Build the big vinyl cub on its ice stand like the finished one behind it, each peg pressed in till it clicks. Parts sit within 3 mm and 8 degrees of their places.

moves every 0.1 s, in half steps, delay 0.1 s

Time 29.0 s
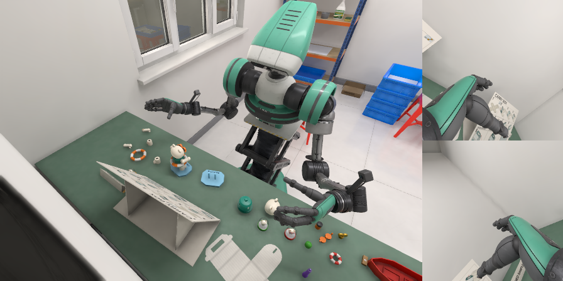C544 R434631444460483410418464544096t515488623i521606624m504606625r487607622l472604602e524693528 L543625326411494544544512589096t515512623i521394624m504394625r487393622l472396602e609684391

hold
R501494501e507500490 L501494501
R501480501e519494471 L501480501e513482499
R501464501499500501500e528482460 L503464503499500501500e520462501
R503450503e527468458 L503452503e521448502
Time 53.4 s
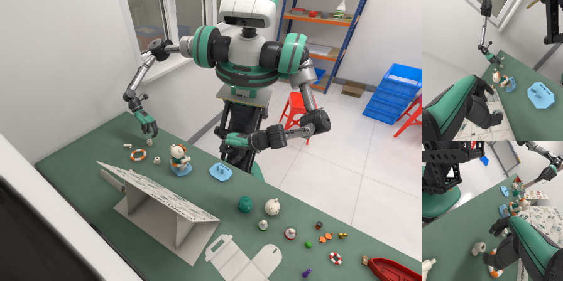C544 R409681462488596476588500453047t515516624i524578625m506578625r490540566l479539560e424602551 L510645383462593497569526433031t515485624i515422626m506456574r490460566l478461559e602634415

R493524490e477462464
R489532492
R489540497
R487538497501502502500
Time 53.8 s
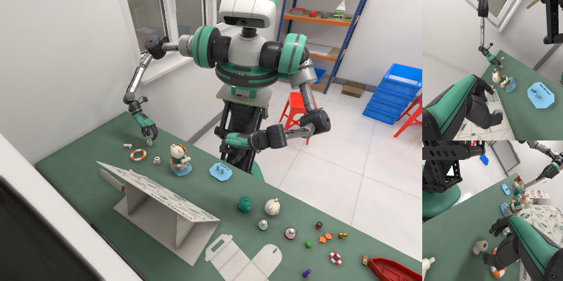C544 R408685460489596476589499453047t515516624i524578625m506578625r490540566l479539560e420594543 L510645383462593497569526433031t515485624i515422626m506456574r490460566l478461559e602634415

R498532496
R499520498
R500508500
hold
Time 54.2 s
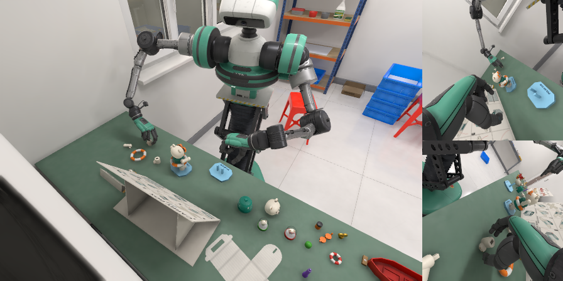C544 R406692459488596477588500453047t515516624i524578625m506578625r490540566l479539560e416587532 L510645383462593497569526433031t515485624i515422626m506456574r490460566l478461559e602634415

hold
hold
hold
Rt500506500i500495500m500496500
hold
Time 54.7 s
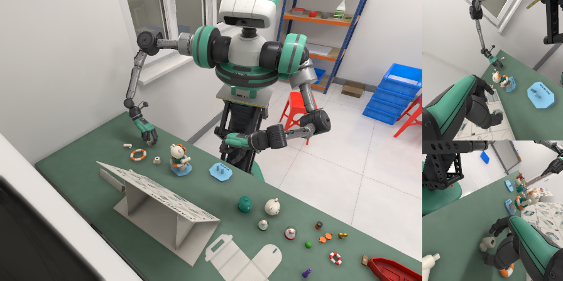C544 R406692459488596477588500453047t515516624i524578625m506578625r490540566l479539560e416587532 L510645383462593497569526433031t515485624i515422626m506456574r490460566l478461559e602634415

Ri500495500m500496500
Rt500503500i500495500m500496500
Rt500503500i500495500m500496500
Ri500495500m500496500
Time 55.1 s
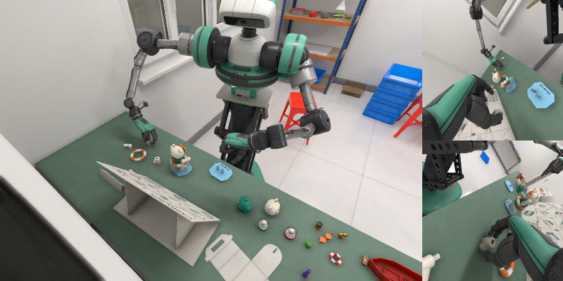C544 R406692459488596477588500453035t515522624i524571625m506573625r490540566l479539560e416587532 L510645383462593497569526433031t515485624i515422626m506456574r490460566l478461559e602634415

R500500500t500503500i500495500m500496500
Rt500503500i500495500m500496500
Ri500495500m500496500
Rt499503500i500495500m500496500
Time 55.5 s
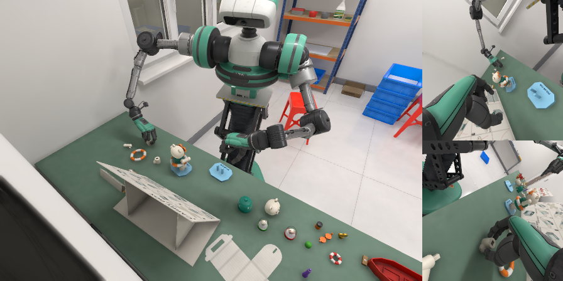C544 R406692459488596477588500453026t516525624i524565625m506568625r490540566l479539560e416587532 L510645383462593497569526433031t515485624i515422626m506456574r490460566l478461559e602634415

Rt499503500i500495500m500496500
Rt500499500i500499500m500496500
Rm500496500
Rm500496500
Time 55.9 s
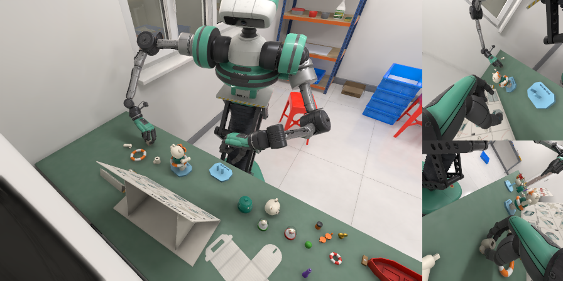C544 R406692459488596477588500453022t515525624i524562626m506563625r490540566l479539560e416587532 L510645383462593497569526433031t515485624i515422626m506456574r490460566l478461559e602634415

Rm500496500
Rt500504499i500497499m500500499
Rt500511498i499495499m500498499r500500498l500501498
Rt501513497i499494498m500497498r500500497l501500497
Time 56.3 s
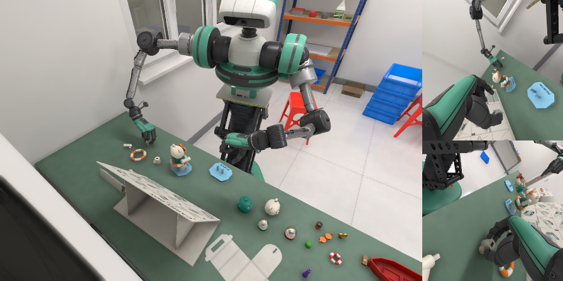C544 R406692459488596477588500453021t515525624i524561625m506561625r490540566l479539560e416587532 L510645383462593497569526433031t515485624i515422626m506456574r490460566l478461559e602634415

Rt501513497i499494498m500495498l501501497
Rt501513497i499493497m500494497r500500497l501501497
Rm500493498r500500497
Ri499493498l500500498
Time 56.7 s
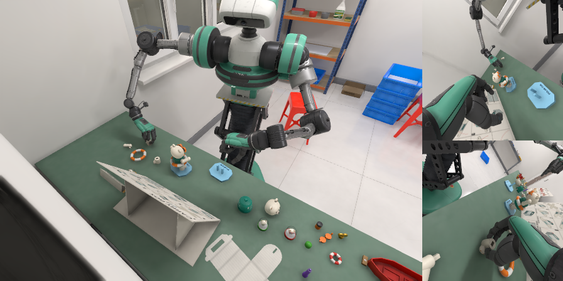C544 R406692459488596477588500453019t515527624i524561625m506561625r490540562l479540556e416587532 L510645383462593497569526433031t515485624i515422626m506456574r490460566l478461559e602634415

Rm500494498r500500497l500500498
hold
Rt502513497r500501497l500501498
Re497490490
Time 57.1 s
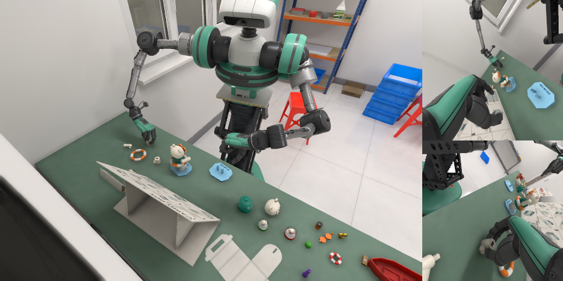C544 R406692459488596477588500453019t515527624i524560625m506561625r490540559l479540553e416587532 L510645383462593497569526433031t515485624i515422626m506456574r490460566l478461559e602634415

R500498500 L499500498
R500488500r500501498l500501498 L494500485
R501476502 L487500471
R503464501e510510546 L482498460
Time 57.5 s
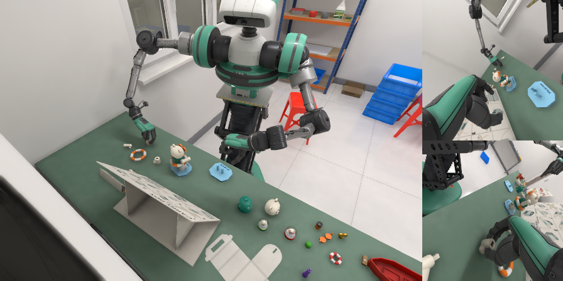C544 R406691459488596477588500453019t515527624i524560625m506561625r490542557l478542551e416586531 L509645381462593497569526433031t515485624i515422626m506456574r490460566l478461559e601634414

R512460501500502500500r499501499e508492534 L480498456e479488490
R513458503500504500500e506462512 L479498455497498499500e463482481
R512454505 L479500455
R521440510500508500500t501514496m499494497 L482496455
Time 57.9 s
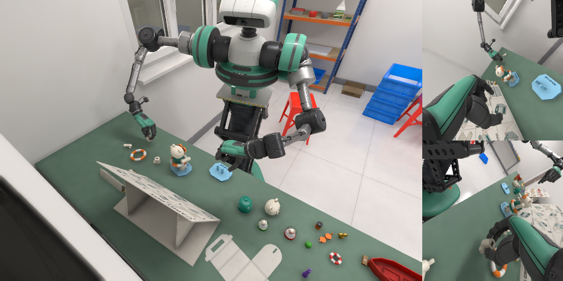C544 R408683460487596477587500452019t515527624i524560625m506561625r490542556l478542551e418584537 L505645373463593497570526433031t515485624i515422626m506456574r490460566l478461559e594631411

R544432520502514499500t501513497r500501500 L486500464
R565416530502522499500t501515496i498493498 L489498474
R583408534501526497500t501517495i498491497m500493497 L494500483
R589410529503526492500t502519495i498490497m500492497e561426561
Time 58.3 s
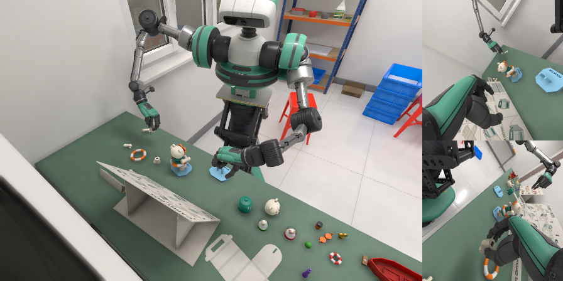C544 R418669464485597479582500442019t515527624i524561625m506560625r490543556l478542551e422565539 L502645366463593497570526433031t515485624i515422626m506456574r490460566l478461559e588626408

R585430513511522478500e540458538 L499500498
R579454491522516464500e507492505 L499498498
R570478466534508453500m500491496e468538476
R560494456541502452500e448576464
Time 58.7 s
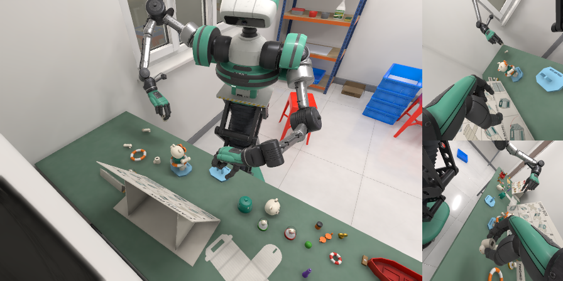C544 R435656466499599490572494431018t515527624i524561626m506561625r490543556l478542551e430555547 L502645365463593496570525433031t515485624i515422626m506456574r490460566l478461559e587626408

R546502463536500466500t501518495e452582468
R534500474528500479500t501512497i499493498m499494498e468572481
R530498480523500488500e475576486
R536500479523498488500t501513497e477616494
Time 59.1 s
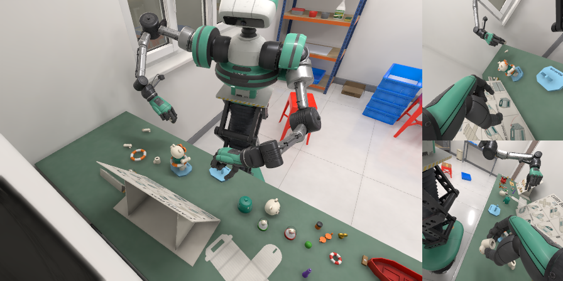C544 R445656460520597513571495430019t515527624i524561626m506561625r490543556l478542551e421569541 L501645365463593496570525433031t515485624i515422626m506456574r490460566l478461559e587626407

R528500481522502491500m500494497e488660511
R522502482522504495500e505674504
R523500479521502501500
R532498475520498503500t501515496i499492497m500493497
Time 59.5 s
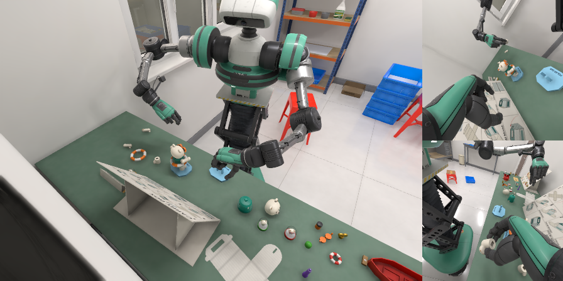C544 R450656457526593528570502429019t515527624i524560626m506561625r490543556l478542551e419597542 L501645365463593496570525433031t515485624i515422626m506456574r490460566l478461559e587626407

R533500476522500504500m500494497
R536500475526502507500t501513497i499493498m500494498
R552500466533504517500
R568500458537508528500
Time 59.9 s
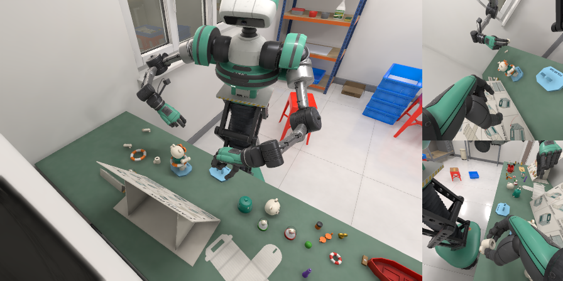C544 R457656453522587543569517430019t515527624i524560625m506561625r490543556l478542551e421615532 L502645365463593496570525433031t515485624i515422626m506456574r490460566l478461559e587626408

R579500453533516542500t501514496i498493497m500494497
R580500455524522551500t502516496i498492497m500493497
R581498456509530558500t502518495i498491497m500492496
R580496459496538563500t502519494e516490400
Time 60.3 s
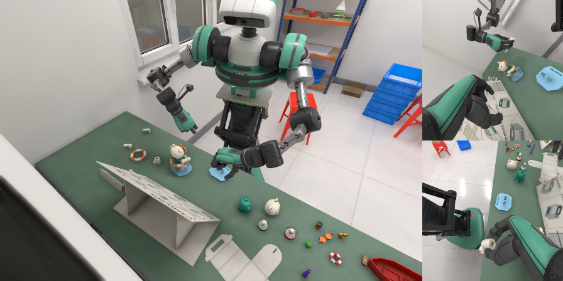C544 R471656444504580560551550430019t515527624i524560625m506561625r490543556l478542551e425625510 L502645365463593496570525433031t515485624i515422626m506456574r490460566l478461559e587626408

R578496460480544562500e510468405
R576498463465550558500i498490496e512460409
R577498465449552551500m499491496e519460414
R575498466436552542500e528452409
